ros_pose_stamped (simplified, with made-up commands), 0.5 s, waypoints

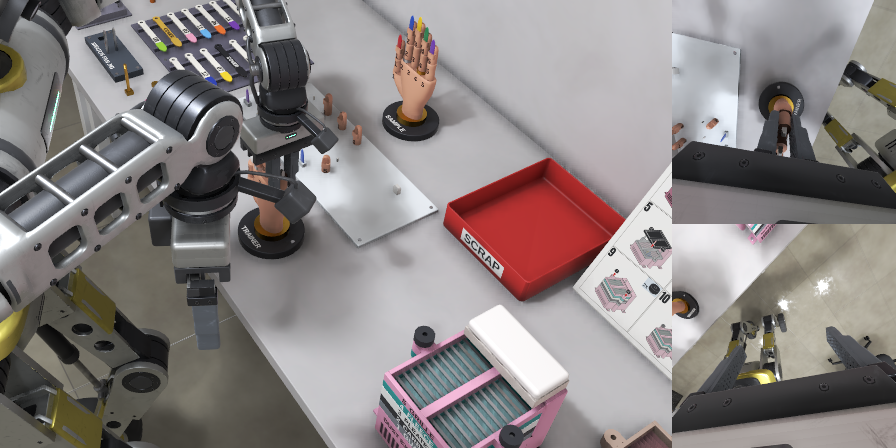R 296 -274 1156, 0 0 -100, 0 -100 0, 110. L 389 97 945, 0 0 -100, -89 -45 0, 16. Base. Camera 335 -767 1758, 11 68 -72, 99 -10 6
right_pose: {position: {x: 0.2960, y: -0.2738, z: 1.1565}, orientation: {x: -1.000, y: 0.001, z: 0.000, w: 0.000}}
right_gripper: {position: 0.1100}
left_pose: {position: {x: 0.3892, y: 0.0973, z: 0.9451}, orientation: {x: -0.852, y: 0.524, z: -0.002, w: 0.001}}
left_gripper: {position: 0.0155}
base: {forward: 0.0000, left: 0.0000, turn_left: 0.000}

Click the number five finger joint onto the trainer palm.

right_pose: {position: {x: 0.2959, y: -0.2739, z: 1.1568}, orientation: {x: -1.000, y: 0.001, z: 0.000, w: 0.000}}
left_pose: {position: {x: 0.3892, y: 0.0973, z: 0.9471}, orientation: {x: -0.852, y: 0.524, z: -0.002, w: 0.001}}
left_gripper: {position: 0.0315}
base: {forward: -0.0001, left: 0.0000, turn_left: 0.000}
